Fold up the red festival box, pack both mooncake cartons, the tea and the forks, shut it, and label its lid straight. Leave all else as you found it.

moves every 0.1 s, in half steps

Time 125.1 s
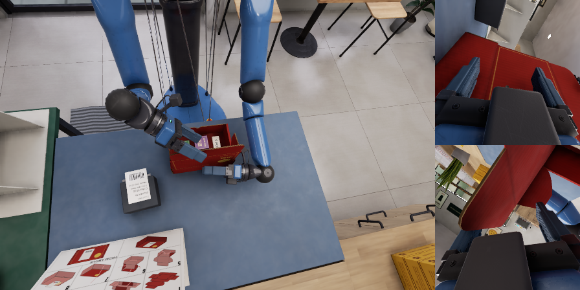C570 R507640295583549472487565575094e447674360 L510682287400497501503402483092e555663362

R500500500500500500460
R500500502500500500460
hold
R500498500500500500460
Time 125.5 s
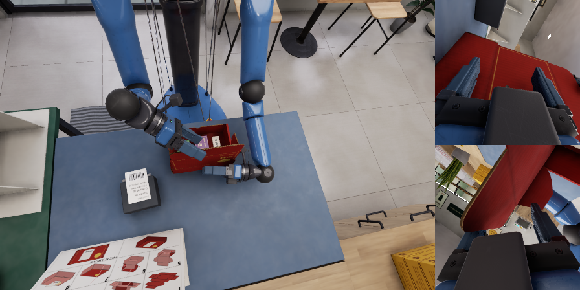C570 R507640295583549472487565575070e447674360 L510682287400497501503402483092e555663362

R500500500500500500460
R500502500500500500460
R500502500500500500460
hold
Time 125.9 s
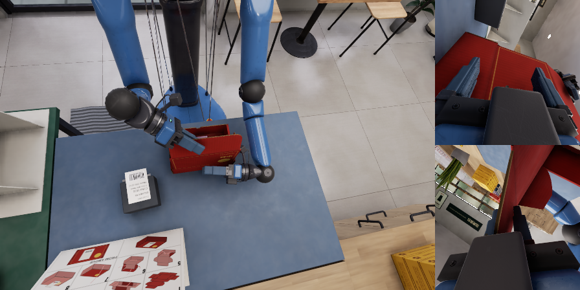C570 R507640295582549472486565575015e447674360 L510682287400497501503402483091e555663362

hold
hold
hold
R499496504489500496500 L499500504500500500500
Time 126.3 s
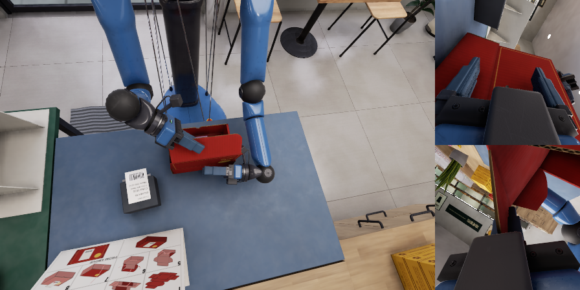C570 R507641295582550473486564576007e447674360 L511682287400497501503402483091e555663362

R497500516473500493500 L499500504496500499500
R496506524461500493500 L499500504494502499500
R495508526457502492500 L499498506494502499500
R493510525459502491500 L497498506492500499500
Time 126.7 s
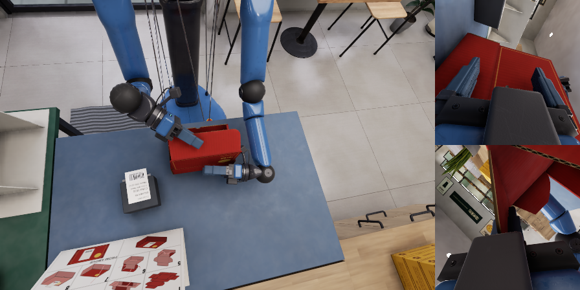C570 R507642300584539463489580559006e444679373 L511682287400498501502401487092e555663363

R495512526459500493500 L497498506492500499500
R496512524459500493500 L499500506494500499500
R496516522461500493500 L499500504494500499500
R496516520461500493500 L499498504492500499500
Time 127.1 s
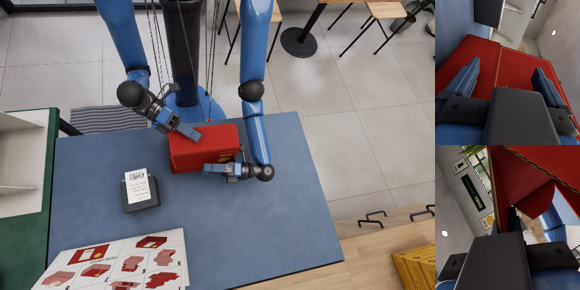C570 R505645305586522454494594533006e439683392 L510682288400499501501400493092e554664364

R497516518461500493500 L499496504492500499500
R497516516461500493500 L499498504492500499500
R498518514461500493500 L499498504492500499500
R500518512461500493500 L499498504492500499500
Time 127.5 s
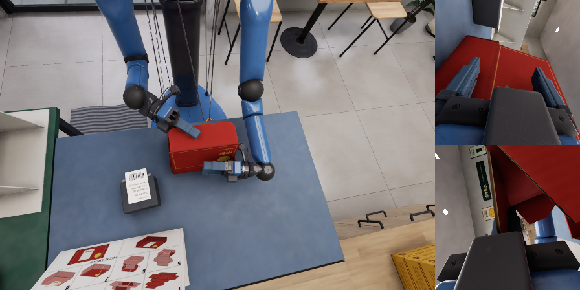C570 R505649308587505450498600508006e436683407 L510681289400500501500400498092e554665365

R500518510461500493500 L499498504490502498500
R499518508461500493500 L499498504490502498500
R497520506461500493500 L499498504490500500500
R497516504470500495510 L499500504
